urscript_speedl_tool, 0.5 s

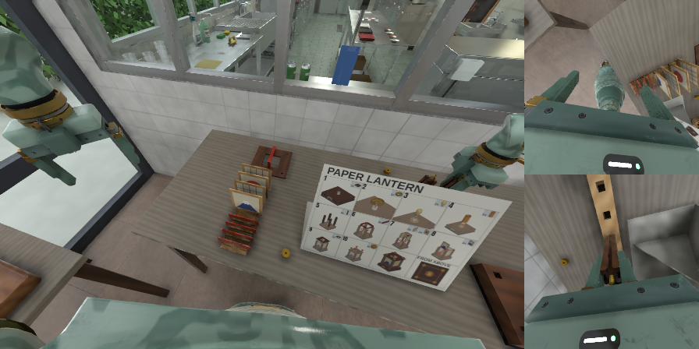R 570 435 311, 1 100 0, -27 0 -96, 24. L -338 276 249, 0 100 0, 87 0 50, 110. Base. Camera 1412, 0 77 64, 100 0 0

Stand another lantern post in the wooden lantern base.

speedl(in_tool([0.076, 0.043, -0.166, 0.00, 0.00, 0.00]), a=5) # right
rq_move(254) # right
speedl(in_tool([0.000, 0.000, 0.000, 0.00, 0.00, 0.00]), a=5) # left
rq_move(0) # left
set_base([0.000, 0.000, 0.000])
